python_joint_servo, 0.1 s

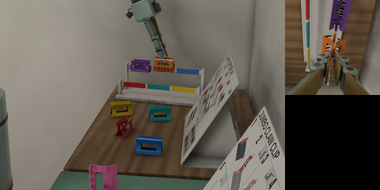R joints 24 51 80 149 -45 -84, 858 -501 968, -3 -38 -92, 99 -15 3, 8. Torso joints 160. Camera -1140 -656 1386, 95 11 -29, 12 -99 1
arm.servo_j([0.416, 0.898, 1.398, 2.604, -0.788, -1.463])
arm.gripper.move(0.008)
torso.move(0.160)

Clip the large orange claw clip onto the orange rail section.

arm.servo_j([0.417, 0.908, 1.403, 2.597, -0.773, -1.452])
arm.gripper.move(0.006)
